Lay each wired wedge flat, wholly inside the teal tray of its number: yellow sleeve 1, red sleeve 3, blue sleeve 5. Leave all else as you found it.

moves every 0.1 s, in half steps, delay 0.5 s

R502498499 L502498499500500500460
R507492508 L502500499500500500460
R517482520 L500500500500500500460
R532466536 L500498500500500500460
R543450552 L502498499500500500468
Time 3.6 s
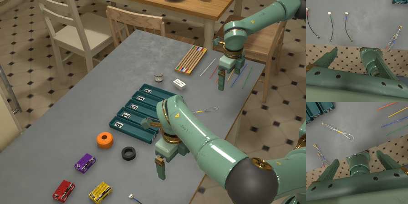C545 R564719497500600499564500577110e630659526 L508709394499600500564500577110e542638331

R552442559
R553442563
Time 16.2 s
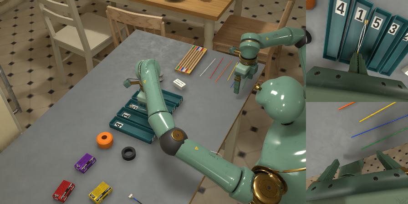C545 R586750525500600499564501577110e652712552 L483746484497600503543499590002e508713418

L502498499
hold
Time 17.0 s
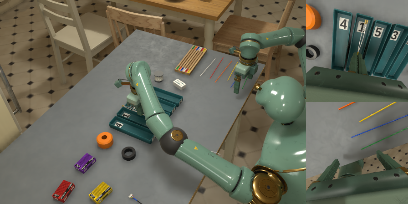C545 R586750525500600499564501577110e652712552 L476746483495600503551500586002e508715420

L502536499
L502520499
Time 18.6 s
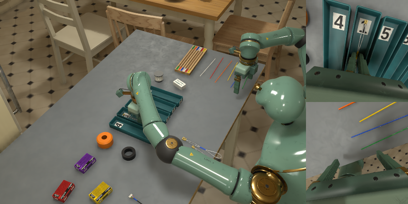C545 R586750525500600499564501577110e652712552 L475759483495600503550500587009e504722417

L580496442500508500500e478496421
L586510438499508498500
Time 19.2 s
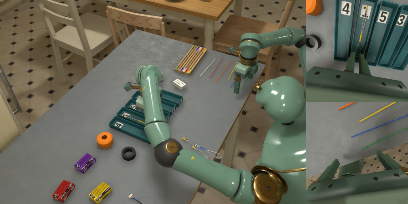C545 R586750525500600499564501577110e652712552 L485746476495600504553500585013e503714408

L586510438499510496500e500500454
L588510438499510496500
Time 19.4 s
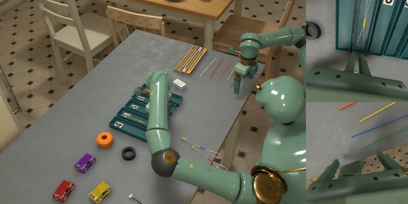C545 R586750525500600499564501577110e652712552 L496747468494600504557500582013e501714399

L586510438498510499500
L588508438498510499500
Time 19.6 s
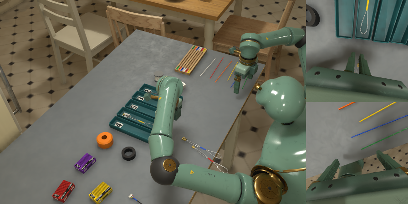C545 R586750525500600499564501577110e652712552 L506748461495600504560500580013e501713392

L586508438499508496500
L568508450499506496500
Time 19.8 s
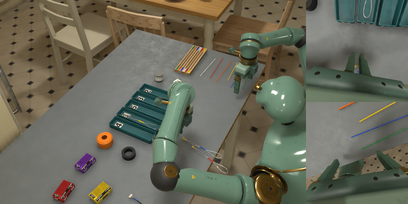C545 R586750525500600499564501577110e652712552 L515749455494600504562500578013e501712386

L548506464499506498500
L528502481
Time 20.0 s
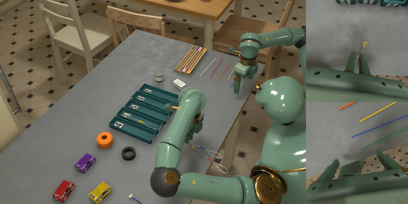C545 R586750525500600499564501577110e652712552 L524751448495600505565500576013e501712381

hold
hold
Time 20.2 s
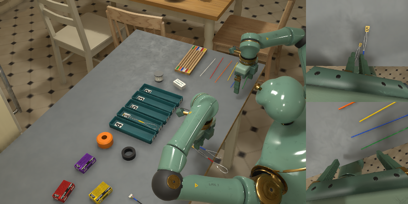C545 R586750525500600499564501577110e652712552 L533751441495600504568500573013e502710377

hold
hold
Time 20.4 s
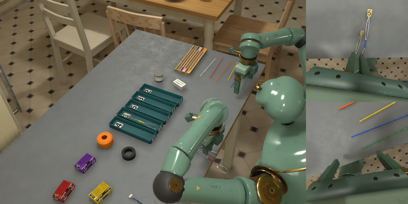C545 R586750525500600499564501577110e652712552 L540752436495600505570500572013e503709374

L501510491494502495500
L502522485491504492500
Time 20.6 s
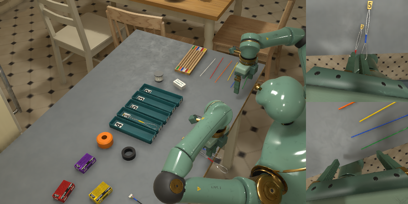C545 R586750525500600499564501577110e652712552 L542753435496600505570500571013e504708374

L501528489494504495500
L501528496
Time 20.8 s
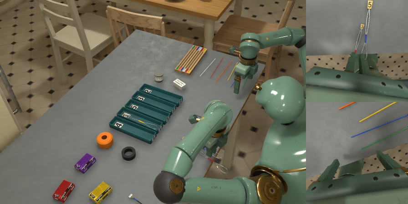C545 R586750525500600499564501577110e652712552 L542753435496600504570500571013e504708374

L501524498
L502516499
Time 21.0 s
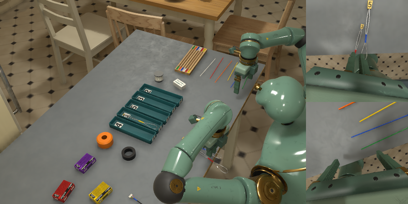C545 R586750525500600499564501577110e652712552 L542753435496600504570500571013e504708374

L502506499
hold
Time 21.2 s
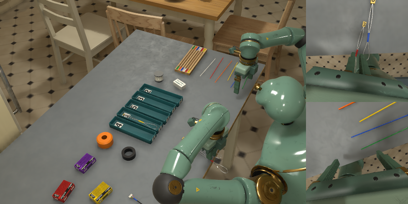C545 R586750525500600499564501577110e652712552 L542756433500600500572500570013e503710373

hold
hold
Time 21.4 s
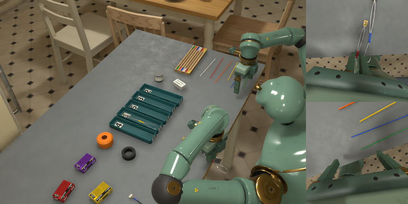C545 R586750525500600499564501577110e652712552 L542759433499600500572500569013e502712373

hold
hold
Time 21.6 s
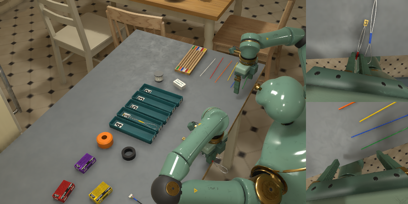C545 R586750525500600499564501577110e652712552 L542760433499600500572500569012e502713374

L502500499499500498488
hold
hold
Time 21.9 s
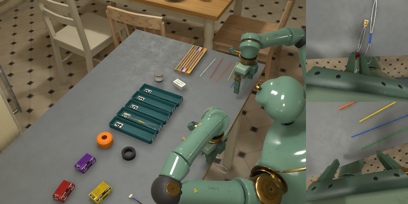C545 R586750525500600499564501577110e652712552 L542760433499600500572500569013e502713374

hold
L499496498
L499478498
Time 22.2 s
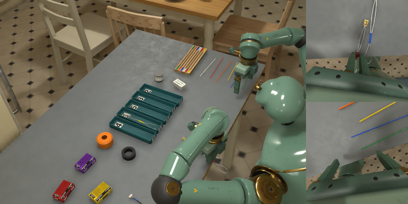C545 R586750525500600499564501577110e652712552 L542760433500600500572500569011e502713373

L497458505
L479448534501498502500e517456514
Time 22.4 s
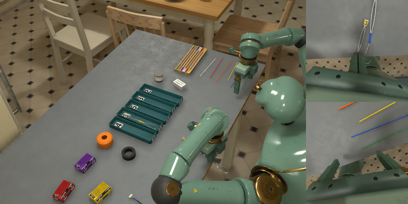C545 R586750525500600499564501577110e652712552 L542760433500600500572500569001e502713373

L457450563501494504500e514456533
L445458580504492505500e509470550
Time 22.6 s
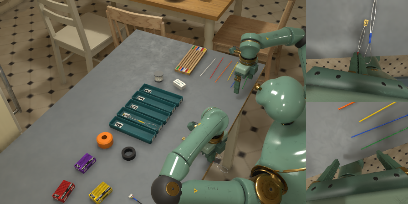C545 R586750525500600499564501577110e652712552 L542760433500600500572500569001e502713373

L439468588504490505500e502486560
L438482590504490505500
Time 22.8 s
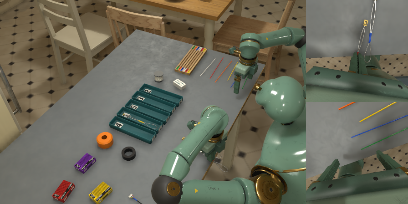C545 R586750525500600499564501577110e652712552 L542758433500600500572500569001e502712373

L436492593504490505500
L436498593506490505500
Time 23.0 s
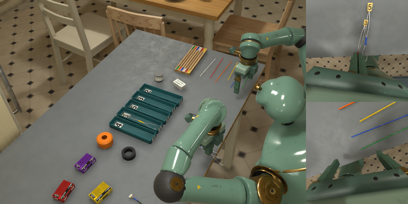C545 R586750525500600499564501577110e652712552 L540753436500600500572500570001e504708374

L436500593506490506500
L436500593506490506500
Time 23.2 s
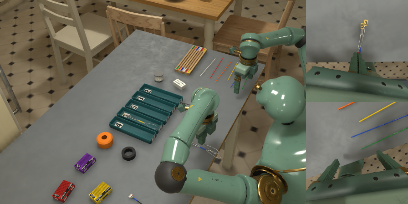C545 R586750525500600499564501577110e652712552 L532747447498600501569500573001e505704379

L436500593506490506500
L436502593504490507500
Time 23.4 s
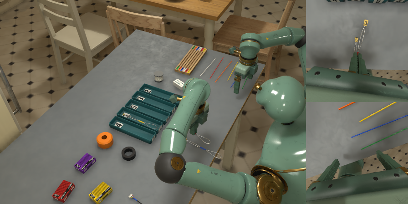C545 R586750525500600499564501577110e652712552 L527746455497600502567501575001e505704387

L436500593504490507500
L437500595506490506500
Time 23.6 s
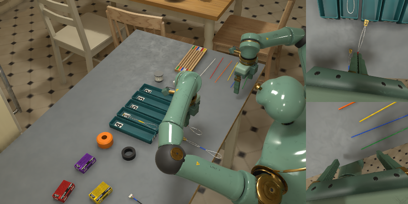C545 R586750525500600499564501577110e652712552 L518745468496600503563500578001e505704395

L438500592506490506500
L449500574506492506500
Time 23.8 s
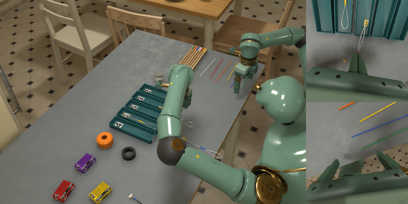C545 R586750525500600499564501577110e652712552 L511745478494600504560500580001e506705403

L465500550504494507500
L481500527
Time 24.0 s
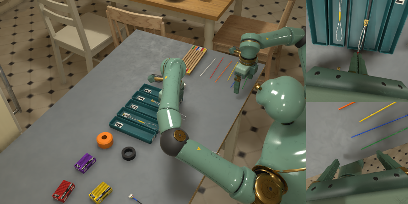C545 R586750525500600499564501577110e652712552 L504745488492600504557501582001e508707413

hold
hold
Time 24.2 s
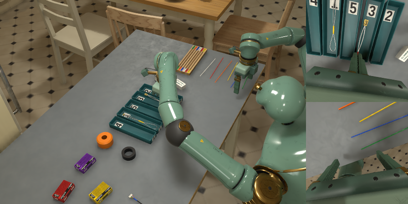C545 R586750525500600499564501577110e652712552 L497745498491599505554500584001e513709424

hold
hold
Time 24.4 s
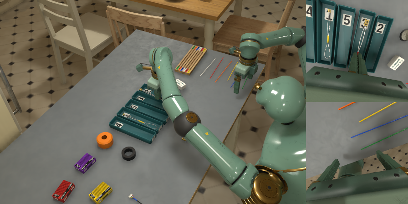C545 R586750525500600499564501577110e652712552 L492745506489599506551500586001e520712435

L499510498499500498500
L499522498499500496500
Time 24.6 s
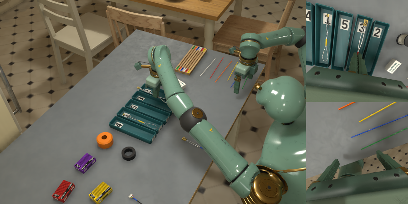C545 R586750525500600499564501577110e652712552 L491746508488599507550500586001e525713441

L499530498498500494500
L502530499496500495500
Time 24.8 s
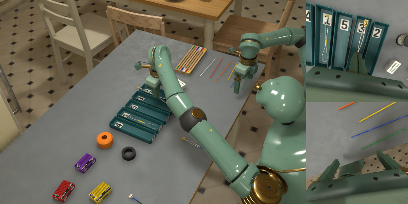C545 R586750525500600499564501577110e652712552 L491746508488599507550500586001e525713441

L502534499
L502538499499500498500
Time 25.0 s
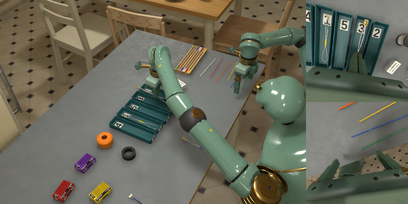C545 R586750525500600499564501577110e652712552 L491746508488599507550500586001e525713441

L499530498
L501518498
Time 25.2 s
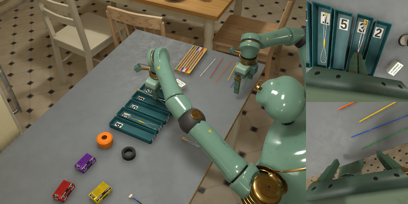C545 R586750525500600499564501577110e652712552 L490748508489599506550500586001e524714441

L502506499
L502500499
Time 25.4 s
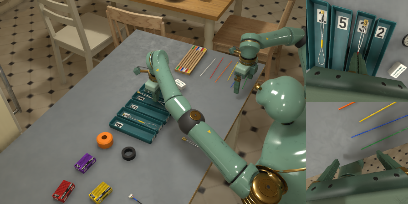C545 R586750525500600499564501577110e652712552 L491753508492600505551500586001e524716441

hold
hold
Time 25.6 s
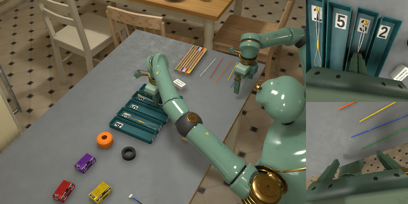C545 R586750525500600499564501577110e652712552 L490757508492600505550500586001e522718440

L502498499500500500510
L502498499500500500508
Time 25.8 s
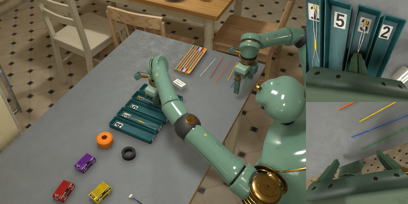C545 R586750525500600499564501577110e652712552 L490759508492600505550500586001e520720439

hold
hold
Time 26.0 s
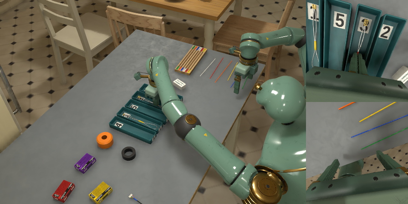C545 R586750525500600499564501577110e652712552 L491759508492600505550500586001e520720439

L499498498
hold
hold
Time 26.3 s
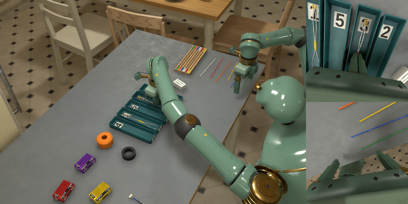C545 R586750525500600499564501577110e652712552 L491759508492600505550500586009e520720439

hold
hold
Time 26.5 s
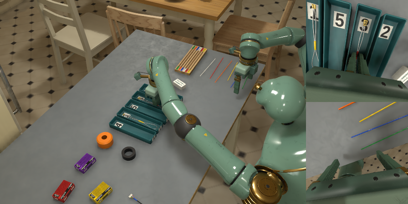C545 R586750525500600499564501577110e652712552 L491759508492600505550500586008e520720439

hold
L502470499
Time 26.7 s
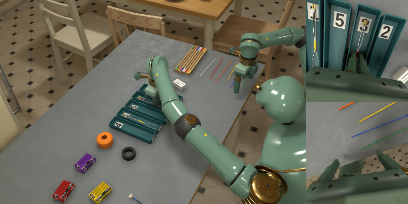C545 R586750525500600499564501577110e652712552 L491759508492600505550500586008e520720439

L505442494501500502500
L523436472500500500500
